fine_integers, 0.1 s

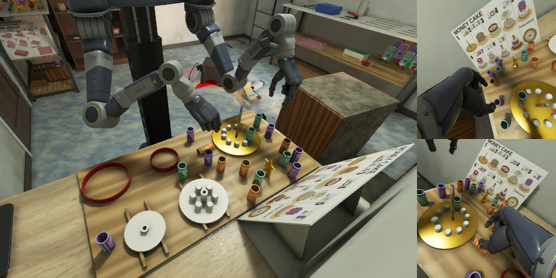R 476 43 130, -3 27 -96, 96 29 4, 19, tips 15 24 124, 15 71 125, 7 44 68, -10 41 60, -22 41 54. L 542 284 221, -9 -12 -99, -99 -11 10, 29, tips 15 -16 124, 15 -77 125, 7 -44 75, -10 -40 66, -21 -39 60. Base. Camera 946 -282 607, -60 40 -69, 52 85 5
47558,4272,12990,-17484,-23634,-2883,1881,1457,2361,12411,1472,7067,12533,661,4417,6816,-990,4120,6046,-2195,4050,5419,54216,28365,22122,22317,-19897,186,2928,1471,-1615,12412,1502,-7709,12527,654,-4377,7453,-965,-4015,6559,-2132,-3922,5952,0,0,0

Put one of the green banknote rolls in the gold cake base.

46660,2505,12529,-17285,-23759,-2659,2382,1457,1761,12411,1472,7567,12533,661,4317,7316,-990,3920,6446,-2093,3863,5650,53362,28453,22242,22081,-19977,-397,2954,1481,-1598,12413,1505,-7703,12528,655,-4378,7463,-968,-3979,6548,-2112,-3920,5955,-25,17,1
